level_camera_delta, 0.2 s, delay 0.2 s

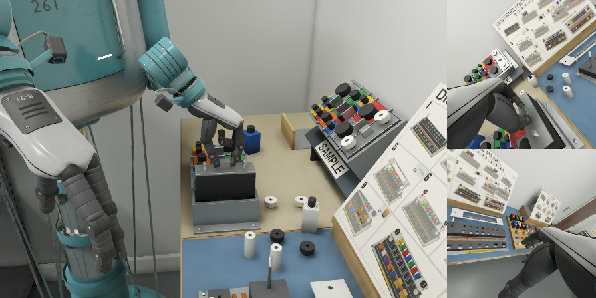R -147 240 301, 0 100 0, 77 0 -64, 96, tips 15 -12 123, 21 106 124, 4 106 125. L -2 374 669, 1 100 -7, -99 0 -10, 6, tips 15 -33 124, 15 -63 125, 7 -45 63. Base. Camera 512, 0 46 89, 100 1 0

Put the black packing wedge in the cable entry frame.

R500500500 L499506501501500501494t504470486i506530486m500500500 B500500500
